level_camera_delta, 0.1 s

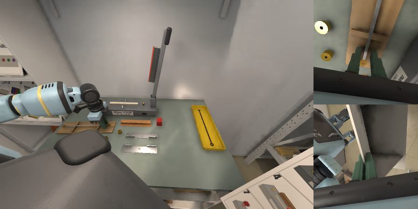R 398 204 -73, -47 87 -16, 82 50 28, 3. L -289 460 389, 2 100 0, -2 0 100, 21. Base. Head 37 39. Camera 485, 0 63 78, 100 0 0

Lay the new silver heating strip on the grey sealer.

R500499500500500500498 L500500500501500500479 B500500500 E500500
